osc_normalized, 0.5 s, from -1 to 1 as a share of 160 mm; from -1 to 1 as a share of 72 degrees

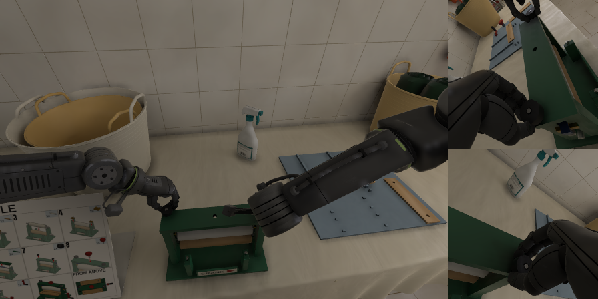R 422 -122 204, -1 -1 -100, 94 -34 0, 20, tips 13 24 104, 20 54 105, 5 58 105, -8 36 47, -18 35 43. L 466 125 203, 0 2 -100, -34 94 2, 12, tips 9 -27 103, 16 -56 106, 4 -46 103, -8 -36 47, -18 -35 43. Base. Camera 145 -5 661, 77 -6 -64, -7 -100 0

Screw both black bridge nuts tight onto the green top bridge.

[0.000, 0.000, 0.000, 0.000, 0.000, 0.000, 0.89, 0.000, 0.000, 0.000, 0.000, 0.000, 0.000, 0.000, 0.000, 0.000, 0.000, 0.000, 0.000, 0.000, 0.000, 0.000, 0.000, 0.000, 0.000, 0.000, 0.000, 0.000, 1.00, 0.008, -0.004, -0.002, -0.001, 0.004, 0.001, -0.002, 0.008, -0.006, 0.000, 0.000, 0.000, 0.000, 0.000, 0.000, 0.000, 0.000, 0.000]
